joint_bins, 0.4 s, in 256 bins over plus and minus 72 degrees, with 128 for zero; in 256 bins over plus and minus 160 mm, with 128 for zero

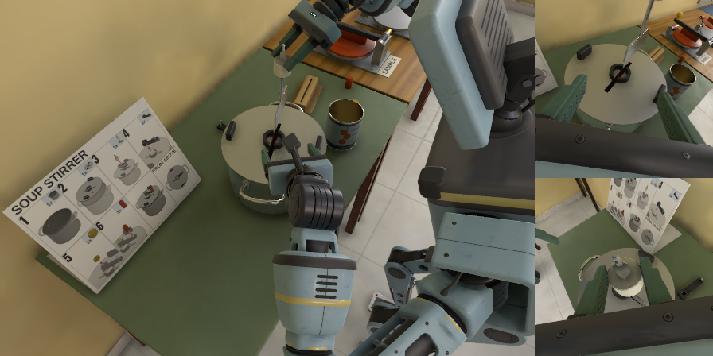R joints 131 36 -74 101 -82 58 12, 543 -23 378, 42 70 -59, 86 -51 0, 39. L joints 91 68 -40 136 -93 52 17, 444 158 303, 54 -73 -42, -80 -60 0, 86. Torso joints 419. Base. Camera 254 633 906, 27 -53 -80, -89 -45 0

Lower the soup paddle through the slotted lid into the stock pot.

130 119 123 128 121 122 137 68 128 128 128 128 128 128 128 198 127 128 128 128
